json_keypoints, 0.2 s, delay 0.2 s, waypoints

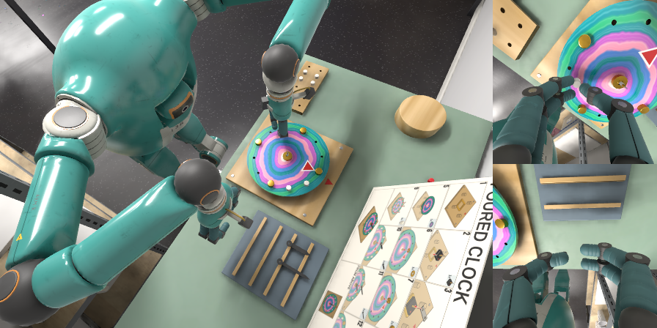R 432 -234 953, 2 1 -100, -3 -100 -2, 15, tips 0 -17 130, 12 15 130, -12 16 130. L 433 53 925, 0 1 -100, 61 -79 -1, 5, tips 0 15 145, 12 -9 146, -12 -6 146. Base. Camera 605 -329 1594, -27 33 -90, 88 46 -10
{"right": {"points": [429.6, -235.8, 1072.6, 432.1, -216.4, 952.9, 431.1, -251.7, 952.4], "thumb": [0.0, -17.2, 129.7], "index": [11.5, 15.0, 130.1], "middle": [-11.5, 15.5, 130.4]}, "left": {"points": [433.1, 52.2, 1045.3, 440.4, 43.1, 925.2, 425.0, 63.4, 925.4], "thumb": [0.0, 15.1, 144.9], "index": [11.5, -9.0, 146.3], "middle": [-11.5, -5.9, 145.7]}, "base": [0.0, 0.0, 0.000]}

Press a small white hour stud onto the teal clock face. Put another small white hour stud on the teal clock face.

{"right": {"points": [387.5, -297.4, 1092.8, 388.5, -278.6, 973.0, 388.3, -313.9, 972.6], "thumb": [0.0, -17.3, 130.0], "index": [11.5, 15.3, 130.3], "middle": [-11.5, 15.8, 130.6]}, "left": {"points": [427.6, -54.6, 1045.1, 428.1, -65.2, 925.0, 426.7, -42.6, 925.2], "thumb": [0.0, 13.3, 144.3], "index": [11.5, -6.8, 145.6], "middle": [-11.5, -5.7, 145.5]}, "base": [0.2, 0.3, 0.000]}
